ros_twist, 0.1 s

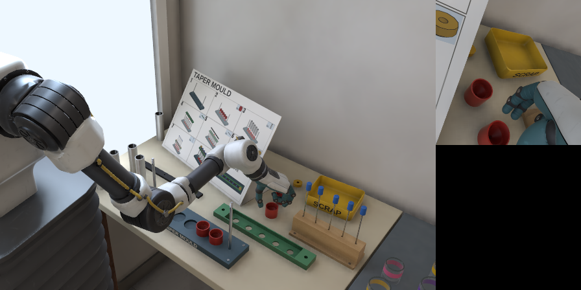R 532 -405 832, -1 0 -100, 64 -77 0, 54, tips 15 12 124, 24 81 125, 6 82 125, -10 40 66, -22 39 59. Base. Camera -439 -762 1729, 72 40 -56, 50 -87 1

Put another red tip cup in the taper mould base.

twist: {linear: {x: -0.002, y: -0.002, z: -0.054}, angular: {x: 0.00, y: 0.00, z: 0.00}}
gripper: {position: 0.052}
thumb: {thumb_x: 0.004, thumb_y: 0.031, thumb_z: 0.000}
index: {index_x: 0.000, index_y: -0.011, index_z: 0.000}
middle: {middle_x: 0.000, middle_y: -0.016, middle_z: 0.007}
ring: {ring_x: 0.000, ring_y: 0.000, ring_z: 0.000}
little: {little_x: 0.000, little_y: 0.000, little_z: 0.000}
cmd_vel: {linear: {x: 0.000, y: 0.000}, angular: {z: 0.00}}
